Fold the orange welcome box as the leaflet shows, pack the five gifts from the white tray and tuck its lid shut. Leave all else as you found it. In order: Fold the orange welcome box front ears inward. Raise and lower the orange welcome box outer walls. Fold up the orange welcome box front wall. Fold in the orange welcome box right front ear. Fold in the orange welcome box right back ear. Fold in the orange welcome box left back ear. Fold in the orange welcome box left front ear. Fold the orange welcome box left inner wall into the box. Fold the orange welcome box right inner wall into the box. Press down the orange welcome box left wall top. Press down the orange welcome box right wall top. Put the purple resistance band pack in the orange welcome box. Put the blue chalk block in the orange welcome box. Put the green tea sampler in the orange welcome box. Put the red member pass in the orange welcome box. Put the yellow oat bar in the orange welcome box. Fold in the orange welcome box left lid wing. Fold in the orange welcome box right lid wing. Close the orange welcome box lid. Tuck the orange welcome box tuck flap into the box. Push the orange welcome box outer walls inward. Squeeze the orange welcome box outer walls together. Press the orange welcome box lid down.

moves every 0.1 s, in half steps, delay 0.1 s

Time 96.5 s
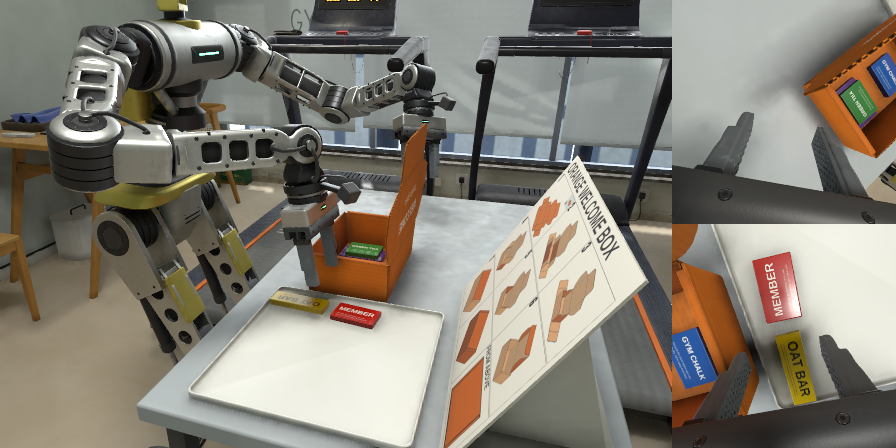C522 R496600430519598492461500408066e423539399 L547581511502591458408485464056e501553586

hold
R525514488497500491493
R547528477494502484500
R551536475493502485500
R547536477493500485500
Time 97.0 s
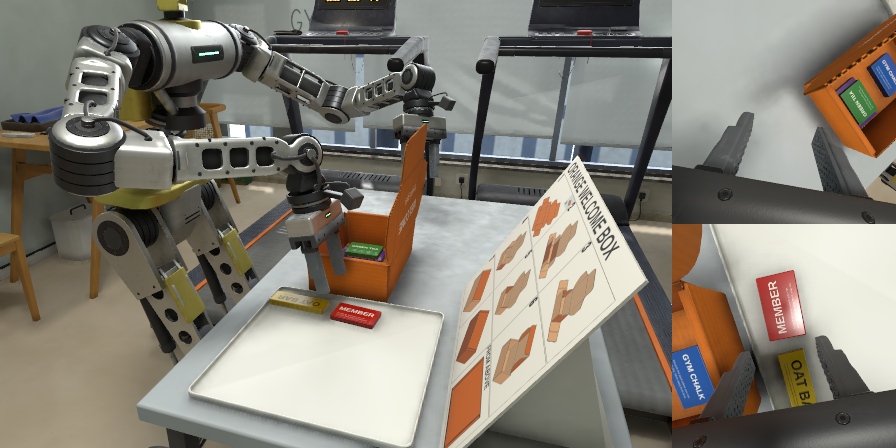C522 R503604427526596489460500408059e425542401 L547581511502591458408485464056e501553586

R532534485495500489500
R517532492
R511530495
R507528497
R502518497
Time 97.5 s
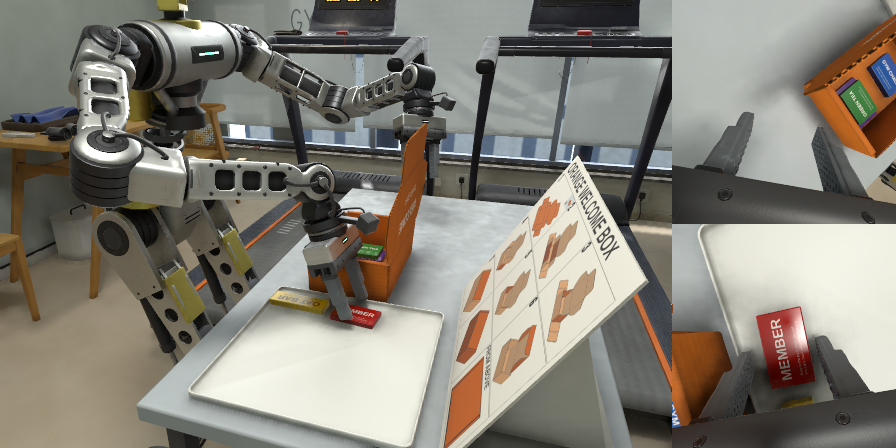C522 R509613424531594486460500408059e427546403 L547581511502591458408485464056e501553586

hold
hold
hold
R500498500500500500480
hold
hold
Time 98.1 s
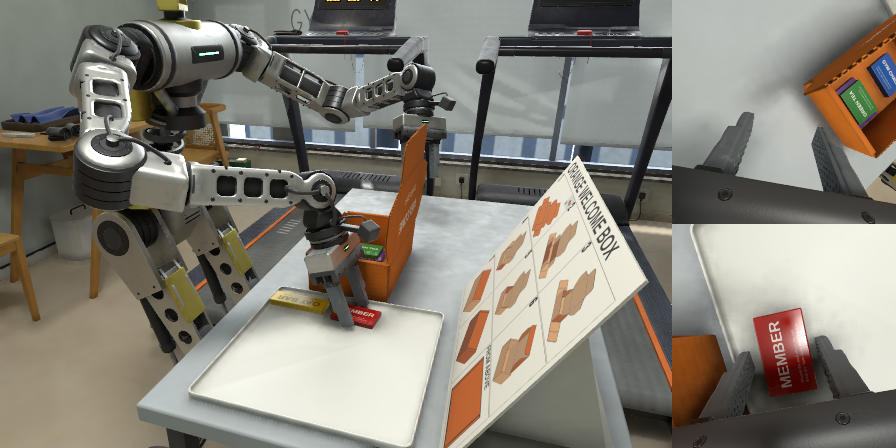C522 R509614423531594486460500408044e427546403 L547581511502591458408485464056e501553586

hold
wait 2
R496486502
R489462505502500501500e495478489
R478442507503500509500
R466434508509498523500
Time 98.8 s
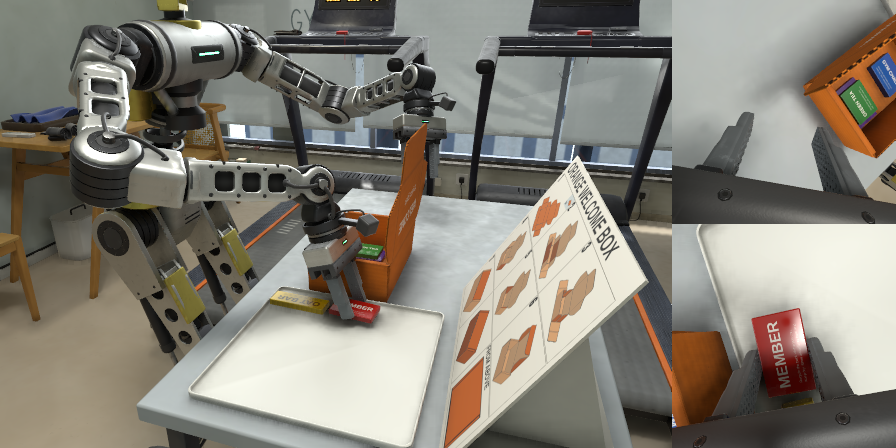C522 R508609424530594487460500408044e426542402 L547581511502591458408485464056e501553586

R458430515513498531500
R457428524515496532500
R471440546510496524500
R497460575502494504500
R519480596495494487500
